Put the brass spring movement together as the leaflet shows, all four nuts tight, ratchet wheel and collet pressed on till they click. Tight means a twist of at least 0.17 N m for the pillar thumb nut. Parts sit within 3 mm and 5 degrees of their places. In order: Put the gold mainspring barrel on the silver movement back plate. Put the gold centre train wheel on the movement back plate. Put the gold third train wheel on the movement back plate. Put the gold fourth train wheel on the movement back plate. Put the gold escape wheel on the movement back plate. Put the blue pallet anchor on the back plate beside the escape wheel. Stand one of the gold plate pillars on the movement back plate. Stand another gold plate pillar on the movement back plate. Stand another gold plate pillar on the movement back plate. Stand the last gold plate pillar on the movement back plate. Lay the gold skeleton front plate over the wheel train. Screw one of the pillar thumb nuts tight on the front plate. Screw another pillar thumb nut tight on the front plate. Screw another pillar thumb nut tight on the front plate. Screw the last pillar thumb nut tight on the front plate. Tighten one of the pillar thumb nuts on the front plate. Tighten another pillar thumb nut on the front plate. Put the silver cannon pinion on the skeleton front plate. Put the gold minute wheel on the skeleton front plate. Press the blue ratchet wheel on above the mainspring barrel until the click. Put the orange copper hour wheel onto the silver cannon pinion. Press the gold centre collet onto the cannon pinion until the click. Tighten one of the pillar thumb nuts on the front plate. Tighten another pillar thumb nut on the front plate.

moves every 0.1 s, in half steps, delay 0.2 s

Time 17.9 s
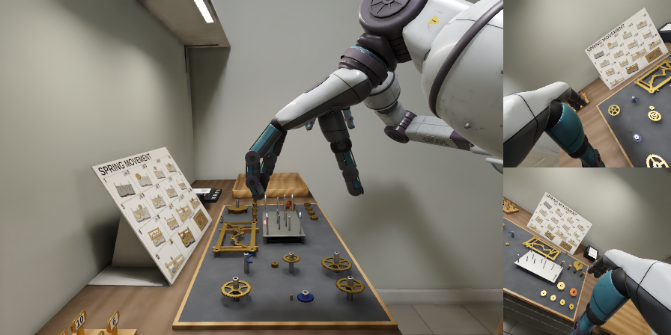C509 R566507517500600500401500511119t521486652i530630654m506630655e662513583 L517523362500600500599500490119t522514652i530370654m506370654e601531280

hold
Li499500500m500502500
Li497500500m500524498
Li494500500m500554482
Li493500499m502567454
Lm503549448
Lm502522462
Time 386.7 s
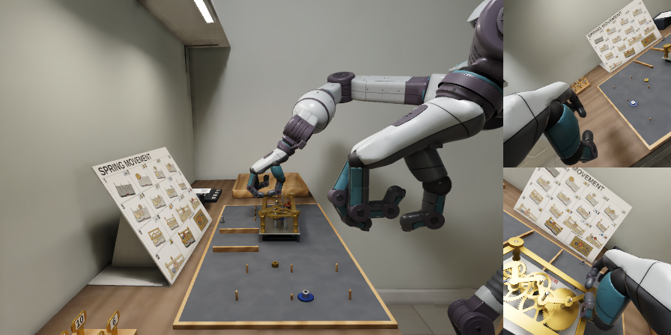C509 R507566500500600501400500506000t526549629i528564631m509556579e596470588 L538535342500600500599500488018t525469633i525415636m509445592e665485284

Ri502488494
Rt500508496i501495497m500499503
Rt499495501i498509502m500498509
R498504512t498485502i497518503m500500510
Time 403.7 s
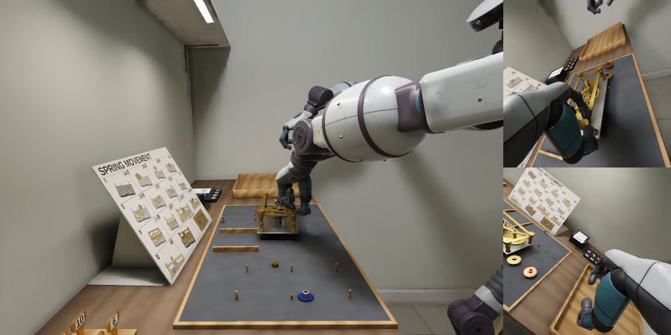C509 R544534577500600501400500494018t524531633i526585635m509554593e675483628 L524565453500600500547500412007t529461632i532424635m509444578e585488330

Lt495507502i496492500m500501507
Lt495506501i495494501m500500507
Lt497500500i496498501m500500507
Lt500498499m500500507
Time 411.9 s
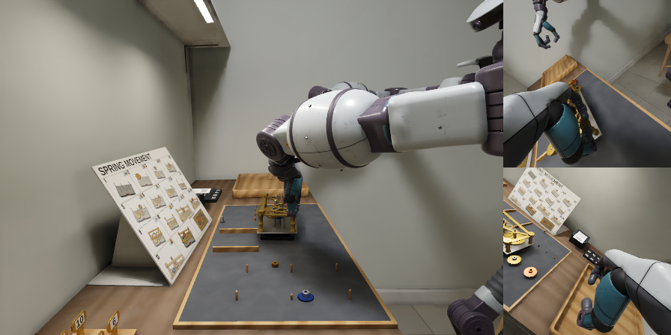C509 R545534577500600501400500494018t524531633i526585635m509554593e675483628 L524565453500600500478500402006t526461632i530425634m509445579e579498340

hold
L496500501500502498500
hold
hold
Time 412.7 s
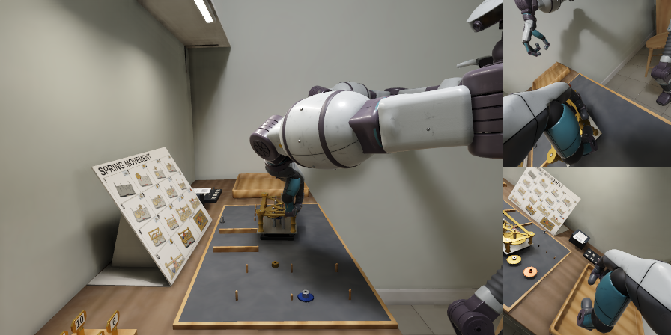C509 R545534577500600501400500494018t524531633i526585635m509554593e675483628 L525565453500600500460500408005t527461632i530427634m509445579e577499344

hold
hold
L497500505498516500500
L499500504498528500500
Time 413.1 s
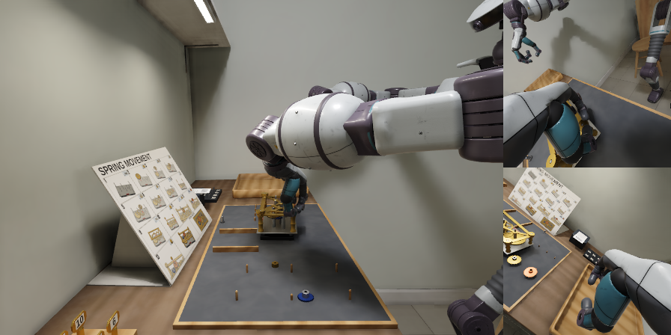C509 R545534577500600501400500494018t524531633i526585635m509554593e675483628 L525565453500600500454500411003t527460631i530427634m509445579e576499344

L497500505500520498500t501481493i501518491m500499499e487496524
L497500505500508498500
hold
hold
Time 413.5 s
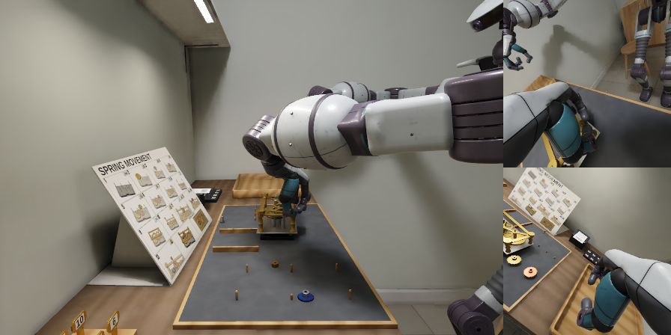C509 R544534577500600501400500494018t524531633i526585635m509554593e675483628 L525565453500600500442500418002t528458631i528428634m509444579e575499347

Lt499487495i503513493
Lt497502501i500499500
L491496509t498508502i499493502
Lt497508502
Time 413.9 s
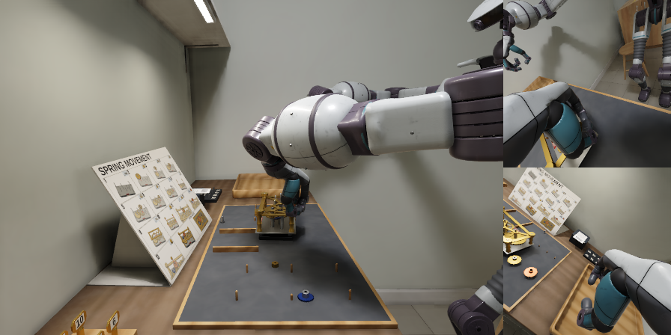C509 R544534577500600501400500494018t524531633i526585635m509554593e675483628 L526565452500600500442500419000t531451629i529435632m509444578e575499347

Li498494501
Lt497504501i499497500
L494502503t496505502i499496500
Lt494510502i499491500m500501504
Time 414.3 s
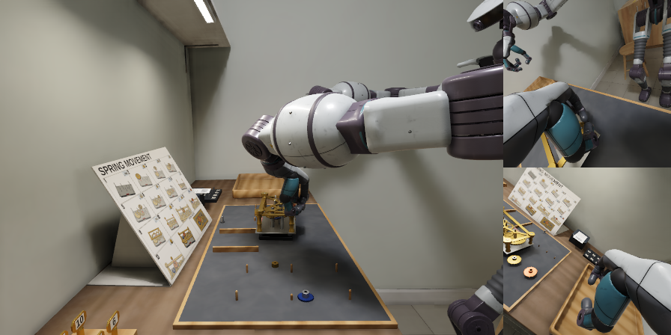C509 R545534577500600501400500494018t524531633i526585635m509554593e675483628 L525565453500600500442500419002t532458631i527428634m509444578e575499348

Lt492512503i499491501m500502509
Lt491511503i499493501m500502509
Lt493507501m500501509
Lt498500499
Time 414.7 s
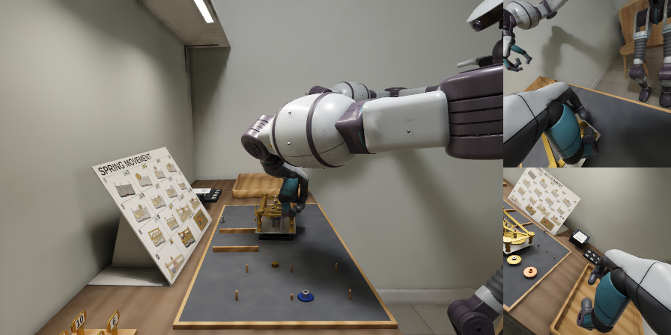C509 R544534577500600501400500494018t524531633i526585635m509554593e675483628 L525565454500600500442500419016t526469633i526419635m509446585e574499348

Lt502495499m499500504
Lt503494499
hold
hold
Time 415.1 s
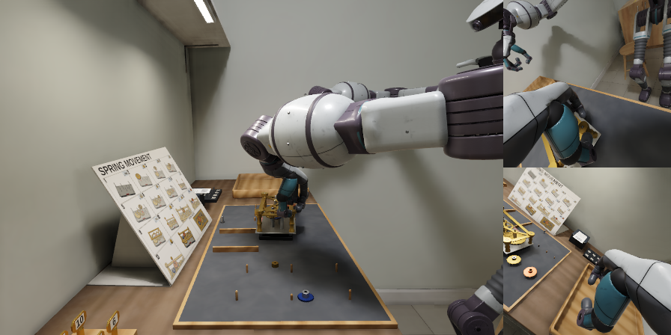C509 R544534577500600501400500494018t524531633i526585635m509554593e675483628 L525565454500600500442500419017t523469633i526417635m508446592e574499348

L500488500m500499501
L500476500500498500500
L500470500500490500500t500499500
L500472500500482500500
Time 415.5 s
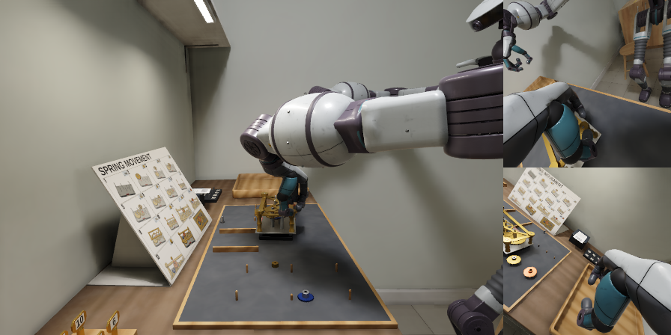C509 R544534577500600501400500494018t524531633i526585635m509554593e675483628 L524563454500600500442500418015t524467633i526417635m508446593e574498348

L500474500500476500500
L500478500500474500500
L500480498500472500500e513480474
L500478500500472500500e514476472
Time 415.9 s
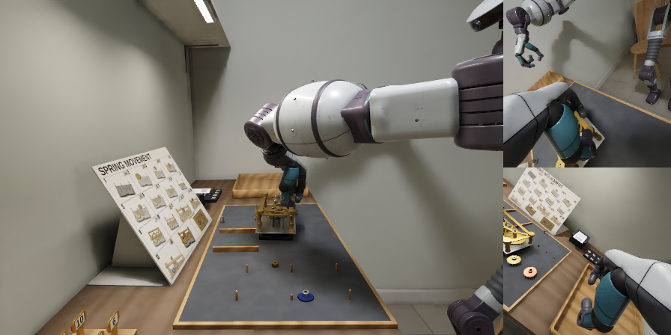C509 R544534577500600501400500494018t524531633i526585635m509554593e675483628 L525557454500600500456500410015t524466633i526417635m508445593e576495344

L500478500502472500500e514480474
L500480500502474500500
L500484500500480502500
L500492500500488500500
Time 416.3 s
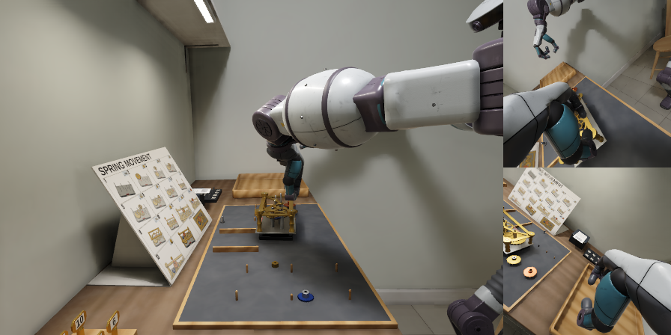C509 R544534577500600501400500494018t524531633i526585635m509554593e675483628 L525552454500600500476500403015t524466633i526417635m508445593e579491339

hold
hold
hold
hold
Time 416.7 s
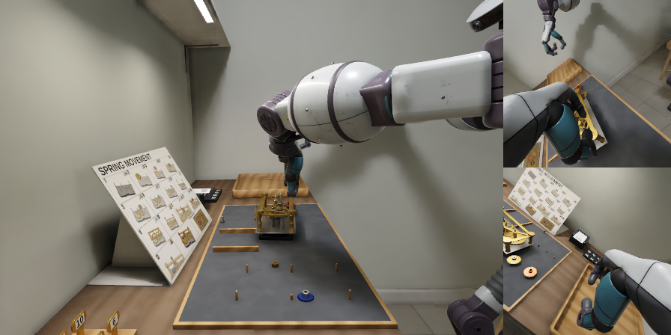C509 R544534577500600501400500494018t524531633i526585635m509554593e675483628 L524551454501600500481500402015t524466633i526417635m508445593e580490337

hold
Lt500504505i499495507m500500505
Lt500516515i499481517m499497523
Lt500530520i502465519m498472550
Lt498538514i503465511m498434554
Lt498530505i505474501m499436536
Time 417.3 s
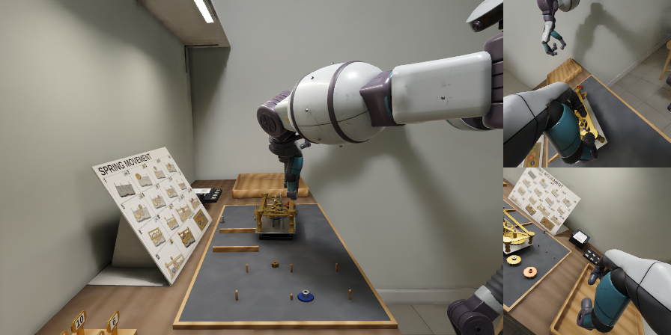C509 R544534577500600501400500494018t524531633i526585635m509554593e675483628 L525551454500600500481500402042t524482648i524396653m507442619e580490337

Lt498517499m499454512
Lt499508498m500479500
hold
hold
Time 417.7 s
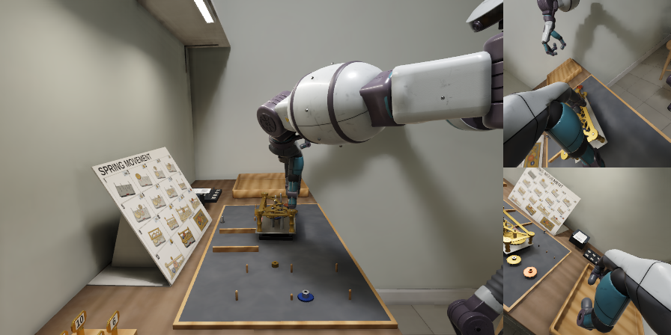C509 R544534577500600501400500494018t524531633i526585635m509554593e675483628 L525551454500600500481500402119t522512652i529371654m506375655e580490337

L500500500500494502500t500497501i501502501m500502500
L500500500500488502500t500493501i500505501m500506500
L502498498500480502500t500490501i500508501m500510500
L502498500502474502500t500489500i500510500m500511500
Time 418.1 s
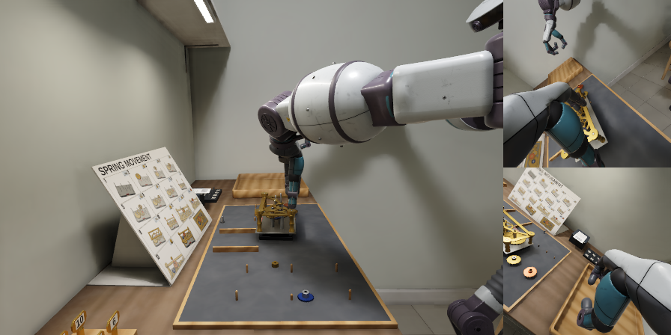C509 R544534577500600501400500494018t524531633i526585635m509554593e675483628 L524551454500600500486500401117t522511653i530373655m506373654e581489336

L500500498503470504500t500490500i500510500m500511500
L500500498503470504500t499490500i500510500m500511500e517482475
L500500500504470501500t499489500i500510500m500511500
L500500500504470501500t500489500i500511500m500511500
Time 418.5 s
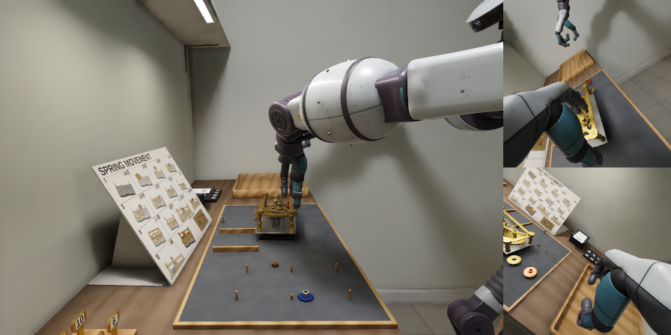C509 R544534577500600501400500494018t524531633i526585635m509554593e675483628 L524551453498600501507501400090t522497653i530386655m506387654e584487332

L500500498503470504500t500488500i500510500m500511500
L502500498503470504500t500489500i500510500m500511500e512476486
L502498500505470503500t500490500i500511500m500511500
L500498500504470501500t500491500i500511500m500511500
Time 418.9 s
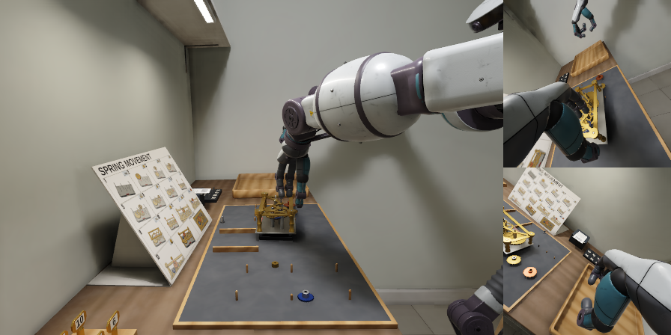C509 R544534577500600501400500494018t524531633i526585635m509554593e675483628 L524551453496600502530503405063t521483653i530399655m506401654e586483328

L500502498502470502500t500491500i500511500m500505500
L500500500503470504500t500492500i500506500m500505500
L502500500502470502500t500498500i500504500m500504500e504492497
L502500500502470502500t500498500
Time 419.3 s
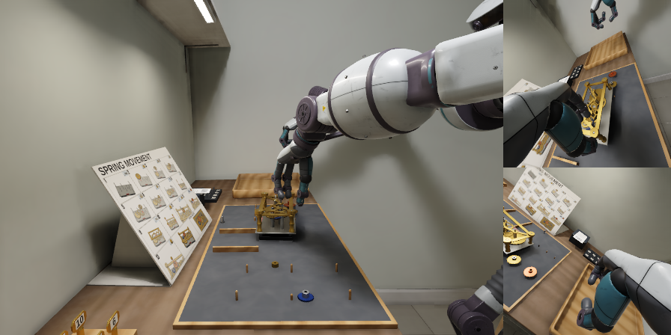C509 R544534577500600501400500494018t524531633i526585635m509554593e675483628 L524551453494600504551506414041t521473653i529412655m506410654e588480326

L500500498504470501500t500497499i500505499
L500504498504470501500t500499500i500501500
L500500498504470501500t500499500e500510500
L500498500504470501500
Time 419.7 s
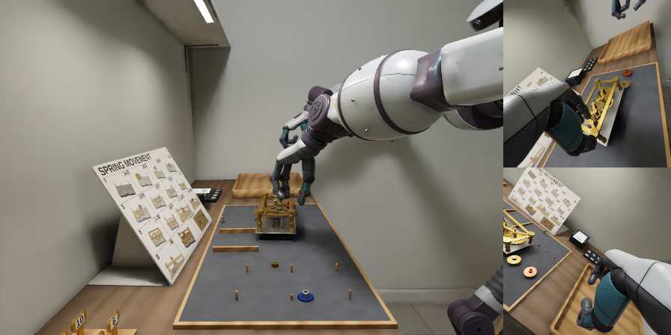C509 R544534577500600501400500494018t524531633i526585635m509554593e675483628 L524551453492600505569509428035t521470653i529416654m506414654e589482326

L500500500504470501500
L500504500503472504500
L500514500502482502500
L500520500500492500500
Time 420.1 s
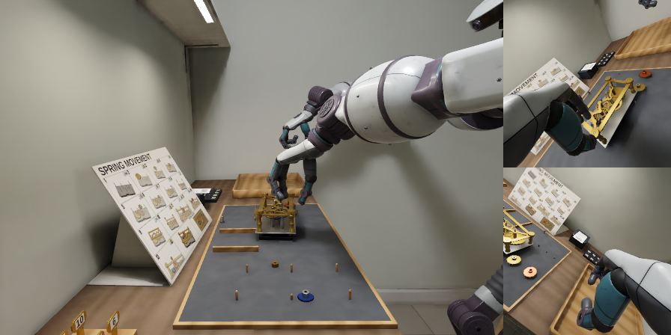C509 R544534577500600501400500494018t524531633i526585635m509554593e675483628 L524552453490599506583512445036t521470653i529414655m506414654e588485326

L500516500e495502507
L500506500
hold
hold
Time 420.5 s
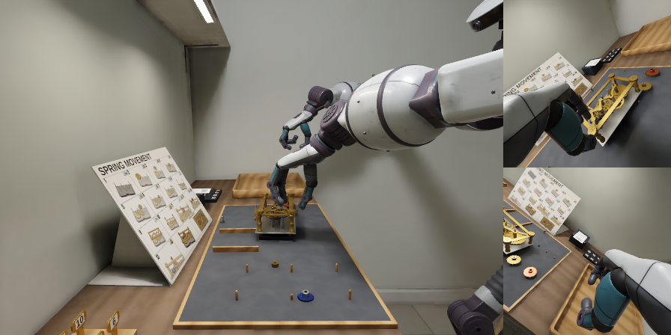C509 R544534577500600501400500494018t524531633i526585635m509554593e675483628 L524554453490599506585512448036t521470653i529414655m506414654e588486327

hold
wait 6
L500510502
L500518502
L500524500500498500500
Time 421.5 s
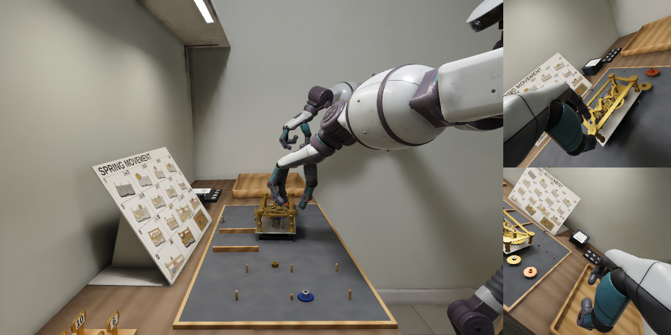C509 R544534577500600501400500494018t524531633i526585635m509554593e675483628 L524554453490599506585512448036t521470653i529414655m506414654e588486327

L500522500
L500520500
L500514500
hold
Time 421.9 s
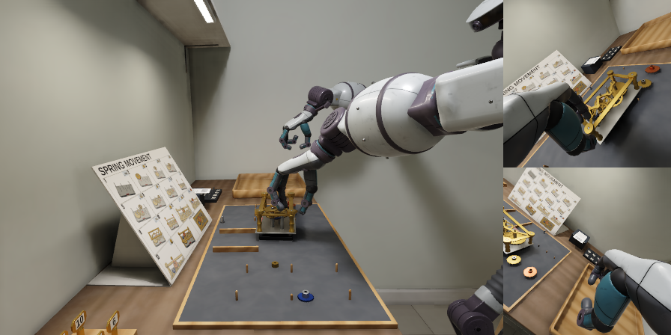C509 R544534577500600501400500494018t524531633i526585635m509554593e675483628 L524559453490599506585512449036t521470653i529414655m506414654e587490327

hold
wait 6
Lt500499500i500503500m500502500
Lt500495500i500506500m500505500
Li500506500
